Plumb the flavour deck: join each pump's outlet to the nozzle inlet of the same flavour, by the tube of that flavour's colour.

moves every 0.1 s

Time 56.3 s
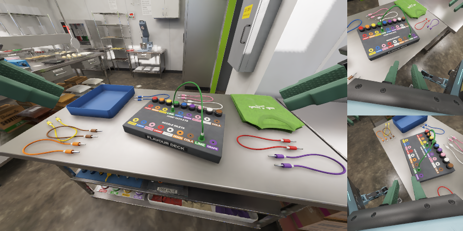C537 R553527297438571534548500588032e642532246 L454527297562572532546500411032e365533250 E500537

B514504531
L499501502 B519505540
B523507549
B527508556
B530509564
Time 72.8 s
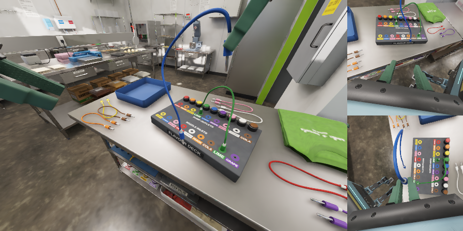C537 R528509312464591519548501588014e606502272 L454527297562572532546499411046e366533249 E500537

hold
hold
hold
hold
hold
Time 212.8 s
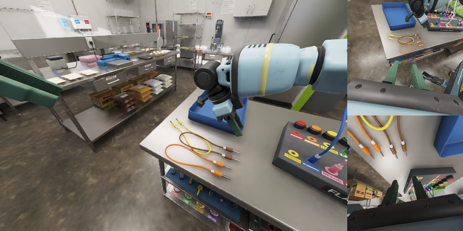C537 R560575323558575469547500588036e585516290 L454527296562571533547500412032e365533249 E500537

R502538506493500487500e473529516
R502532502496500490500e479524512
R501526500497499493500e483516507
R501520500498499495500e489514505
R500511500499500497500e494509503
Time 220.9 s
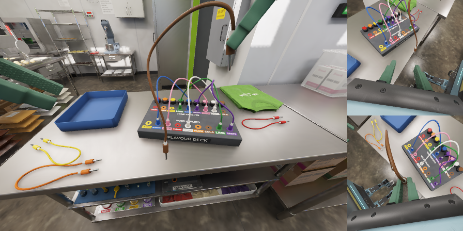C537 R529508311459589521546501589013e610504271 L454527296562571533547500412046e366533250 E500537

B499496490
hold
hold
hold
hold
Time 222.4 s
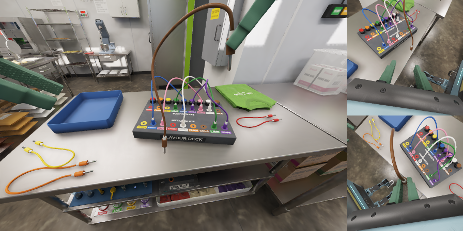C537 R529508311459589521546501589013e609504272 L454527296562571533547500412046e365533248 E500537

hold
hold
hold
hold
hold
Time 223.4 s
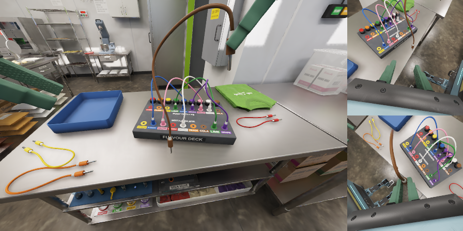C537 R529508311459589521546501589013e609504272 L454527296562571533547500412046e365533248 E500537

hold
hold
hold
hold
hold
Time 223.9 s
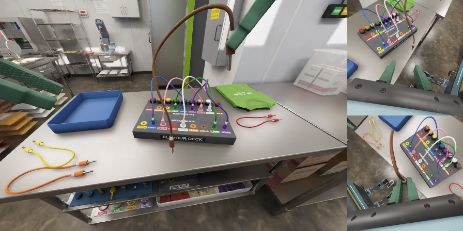C537 R529508311459589521546501589013e609504272 L454527296562571533547500412046e365533248 E500537

hold
hold
hold
hold
hold
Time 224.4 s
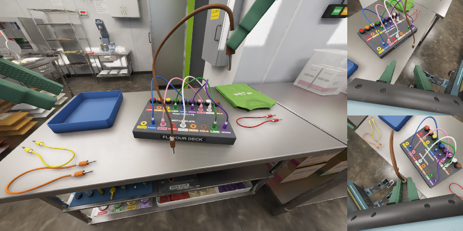C537 R529508311459589521546501589013e609504272 L454527296562571533547500412046e365533248 E500537

hold
hold
hold
hold
hold
L508510501499500500500
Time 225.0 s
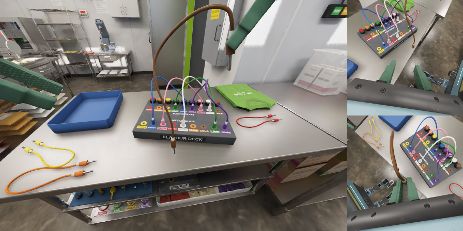C537 R529508311459589521546501589013e609504272 L454527296562571533547500412046e365533248 E500537

L517521502497500501500
L524529502495500501500
L527533502495500501500
L529536503495500501500
L531538503494499501500e511503522
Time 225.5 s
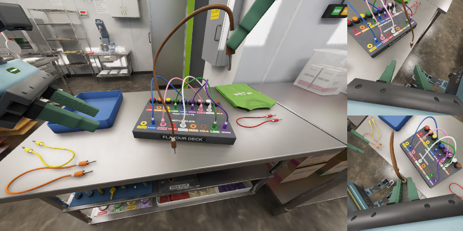C537 R529508311459589521546501589013e609504272 L467542297560575527547494412046e369534257 E500537

L532539503494499501500e513502523
L531538503494500501500
L530536504495500501500
L530533505495500500500
L527528506496500500500
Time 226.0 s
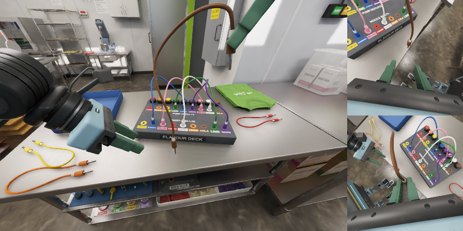C537 R529508311459589521546501589013e609504272 L484562299559578519548485414046e378537271 E500537

L524522508497500501500
L519516508497500501500
L515512506
L508507504e505498505
Le502498501
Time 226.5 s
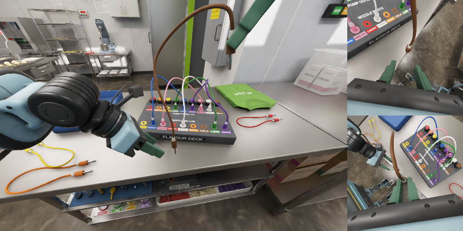C537 R529508311459589521546501589013e609504272 L493571302558580515548482414046e386539279 E500537

hold
hold
hold
hold
L499499500
hold
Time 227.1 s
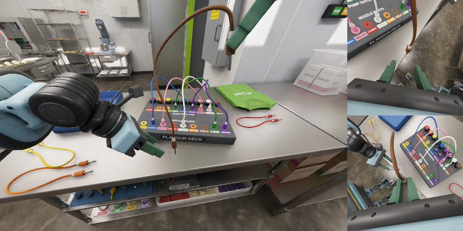C537 R529508311459589521546501589013e609504272 L493571303558580516548482414046e386539279 E500537

hold
hold
L511503505500499499500
L521506509500499498500
L524506510
L520504509500499499500
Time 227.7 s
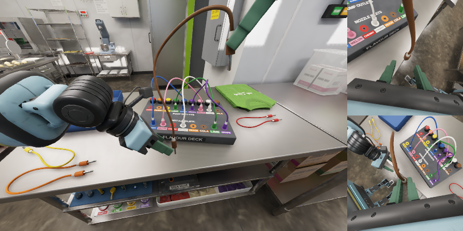C537 R529508311459589521546501589013e609504272 L500573305559579516548481415046e392540283 E500537

L516502508
L512501506e511497507
L506500504
hold
L500500500
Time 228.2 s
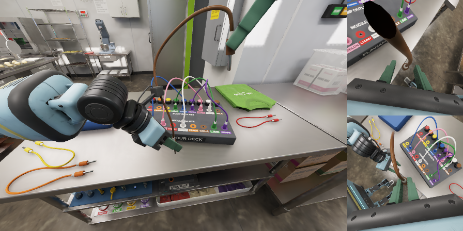C537 R529508311459589521546501589013e609504272 L505573308560578517549481415046e397540287 E500537

hold
L500500500500500500460
L500500500500500500460
L500500500500500500462
hold
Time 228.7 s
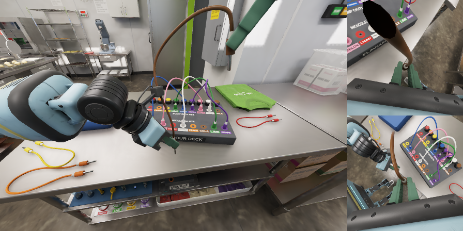C537 R529508311459589521546501589013e609504272 L505573308560578517549481415015e397540287 E500537

hold
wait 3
R507511506501503501500 L501497505501499500500
R515523513502507502500 L503495511501497501500
R521532519502509503500 L506494514501495502500
R525537522502510503500 L507493516502494502500
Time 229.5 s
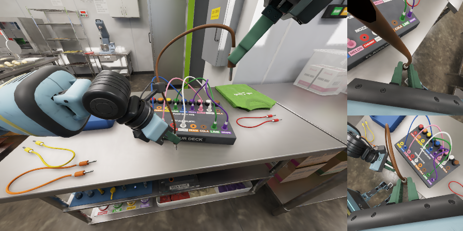C537 R534517316459587526554500584013e615510271 L507571312558579520553482417014e399538288 E500537

R526541524503511503500e526524491 L506491517503494502500
R527542524503512503500 L508491518503494502500
R527541524503512503500 L510491519503493502500
R527541525503512503500 L512491519503492502500
R527540527503511503500 L513491518503492502500e521486506
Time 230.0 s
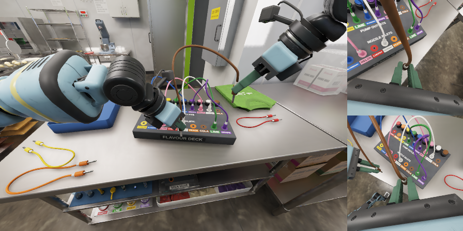C537 R547537329461584538569500572013e628524266 L511567321552580530562488423014e408533291 E500537

R526538530503510502500 L514492516502493502500e521485505
R523533536502508501500 L514493515502493502500e522488505
R520529542501506501500 L514494513502493502500
R518526545501504501500e493508511 L514494512502494502500
R518524546501503501500 L513495511502495502500
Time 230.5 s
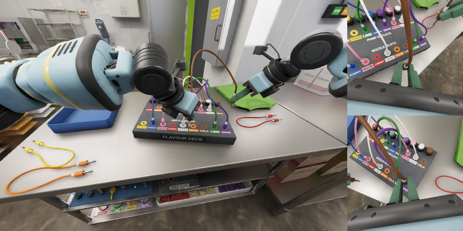C537 R561557351464581547580500560013e629533267 L519563330544581540573494432014e420527294 E500537

R516522546502503501500 L512495509502495502500
R514523545 L511495509502495501500
R509523541501502500500 L510496508502496501500
R503523536 L509497507502497501500
R496522529 L508497506502497501500
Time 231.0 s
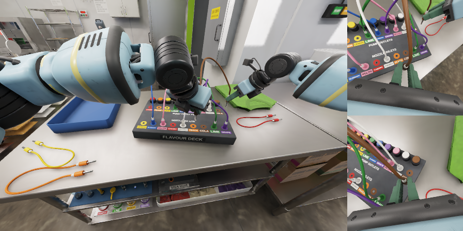C537 R567570374465580549582500557013e621539278 L525561334538580546578498438014e429524295 E500537

R492520523501501500500 L507497506501497501500
R492516517e486503511 L506497504501497500500
R493513512 L505498504501498500500
R495506506500500500500 L503499502
hold
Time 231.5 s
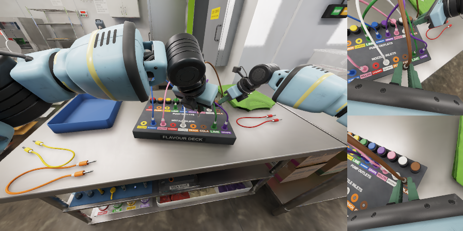C537 R564578382466580550582500557013e614542284 L528560337535580548581500441014e434523295 E500537

hold
hold
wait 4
R500502502
R500505503
R500506503
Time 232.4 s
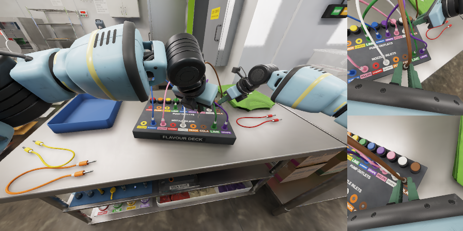C537 R564579383466580550582500557013e613542284 L528560337535580548581500441014e433523295 E500537

R500506502
R500507500
R500508500
R500508500
R500507500
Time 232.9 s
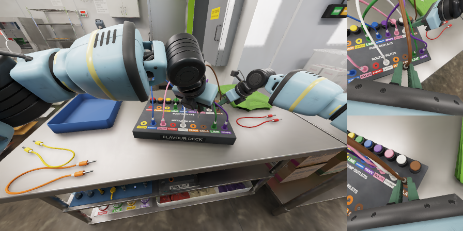C537 R564582383466580550582500557013e613544284 L528560337535580548581500441014e433523295 E500537

R500505500
hold
hold
R500506500
R500512499
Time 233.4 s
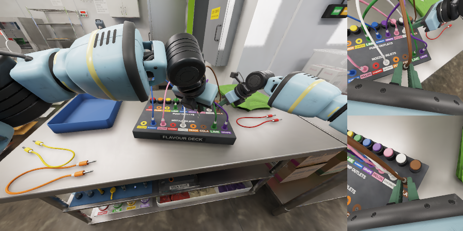C537 R564584383466579550582500557013e613545284 L528560337535580548581500441014e433523295 E500537

R501518499
R501523500
R500523500
R500529500
R500532500
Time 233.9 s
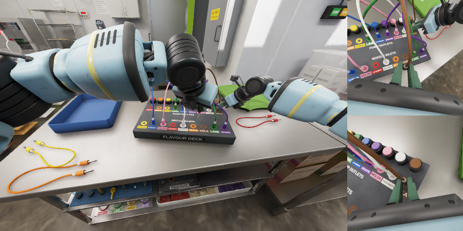C537 R564587384464577553583499556013e615548284 L528560337535580549581500441014e434523296 E500537

R500533500
R500524500
hold
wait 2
R500517500
R500510500
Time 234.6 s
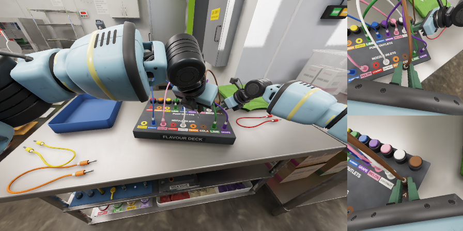C537 R564589384464577553583500556014e615549284 L528560337535580549581500441014e434523296 E500537

R500504500e496494502
R500500500
R499499500
hold
hold
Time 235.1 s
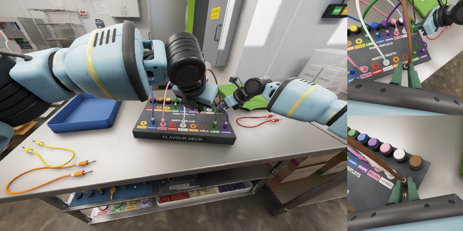C537 R564589383465579550582500557014e614547284 L528560337535580548581500441014e433523295 E500537

R500499500499500499518
hold
hold
R500500500500500500500
hold
hold
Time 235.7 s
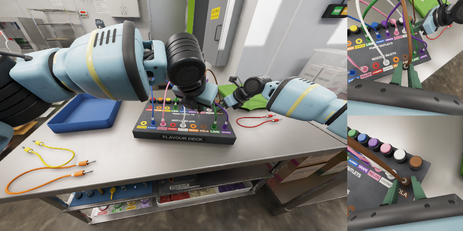C537 R564589383466580550582500557032e613547284 L528560337535580548581500441014e433523295 E500537

R503495497
R507484491
R509472485
R510463482
R507459478
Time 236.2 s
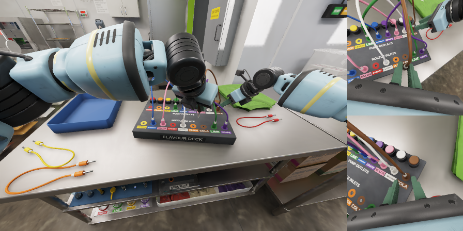C537 R567578378466580550582500557032e619542280 L528560337535580548581500441014e433523295 E500537

R500459472500499500500e517481484 L500500500500499500500
R492463465500498501500e517482481
R487469459500498501500e517487481
R484476455500497500500e516491481
R483476455500497501500e515489480
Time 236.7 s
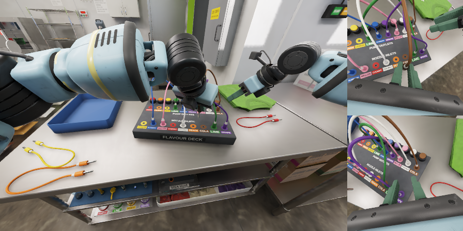C537 R563559358464579550581500559032e628534269 L528560337535580549581500442014e434523295 E500537

R484477454500497501500 L502503500500498500500
R487475453500496501500 L507509501500495500500
R495475453501493501500 L512517502500492500500
R505474454501490502500 L515521503501490500500
R513473455501488503500 L515522505501489500500e525503501
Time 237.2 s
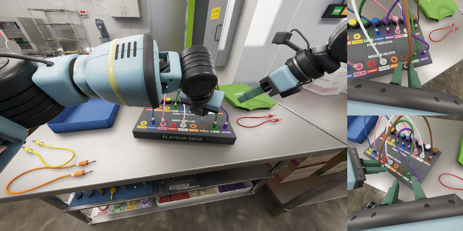C537 R559547334459578548575500566032e636532257 L532565337531580551586500449014e441525296 E500537

R518473456502486503500 L515523508500489500500
R519474459502486503500 L513521513500491500500
R519476463502487503500e513505472 L509519516500493500500
R517479467501488503500e510504476 L506514518500496500500
R514482472501490502500e507501480 L504510517
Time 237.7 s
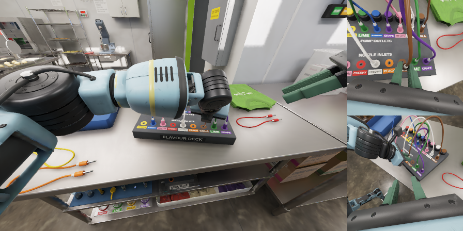C537 R569532310443573538556500583032e644535241 L539577345521580556594500465014e452529296 E500537

R512485477501492502500e505502485 L502508515501499500500
R510488482501494501500 L501506512
R506493488500496501500 L501504508500500500500
R503496495
R500499499500499500500 L500499501
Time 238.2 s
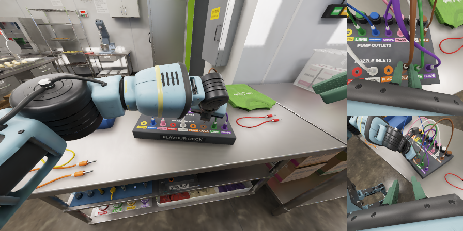C537 R573527302438571534548500588032e646536236 L540580350520580556594500465014e455532297 E500537

hold
L500500500
hold
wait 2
L501501500
hold
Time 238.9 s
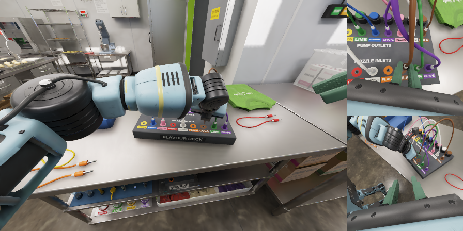C537 R573527302438571533548500588032e646536236 L540580350521580556594500465014e455532297 E500537

L500500500
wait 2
L499503499
L499506499
L499507499
L499506500
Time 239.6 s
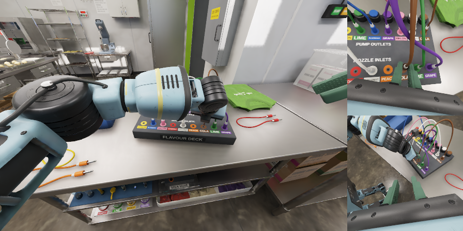C537 R573527302438571533548500588032e646536236 L540581350521580556594500465014e454533297 E500537

L500507500
L500507500
L500508500
L500508500
L500505500
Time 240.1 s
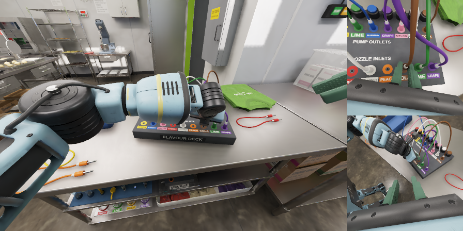C537 R573527302438571533548500588032e646536236 L540585350521580556594500465014e454535297 E500537

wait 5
L500499500
hold
hold
hold
L500506500
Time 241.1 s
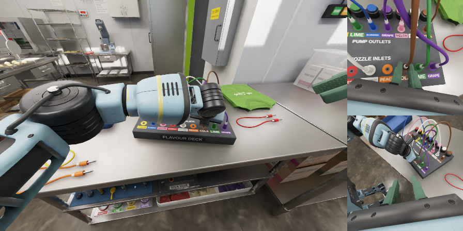C537 R573527302438571533548500588032e646536236 L540586350521580556594500465014e454536297 E500537

L500513500
L499517500
L499522501e500508501
L500522500
L500527501
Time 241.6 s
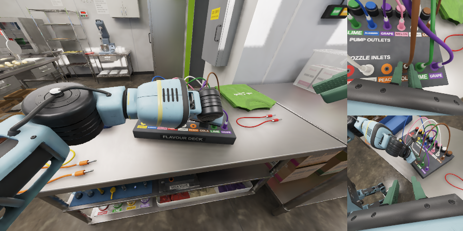C537 R573526302439571534548500588032e646536237 L540589350522578558594500465014e454537298 E500537

L500531501
L500527501
L499524500
hold
hold
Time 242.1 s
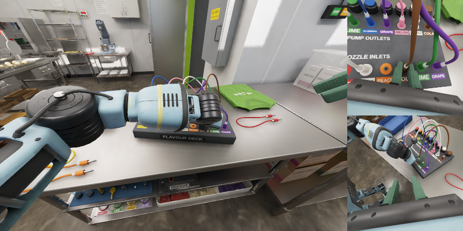C537 R573526302438571534548500588032e646536237 L540591350522578559594500465014e454538299 E500537

hold
L500516500
L500509500
L500503500
L500499500
L500498500
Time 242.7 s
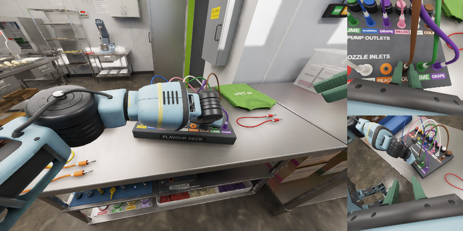C537 R573526302438571533548500588032e646535236 L540591350521580557594500465014e454538297 E500537

hold
R500500500
hold
L500500500500500500500
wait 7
L500500500500500500518
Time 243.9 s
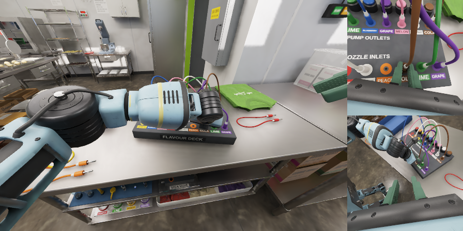C537 R573526302438571533548500588032e646536236 L540591350521580557594500465014e454538298 E500537

hold
hold
hold
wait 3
L498492495
L495479488
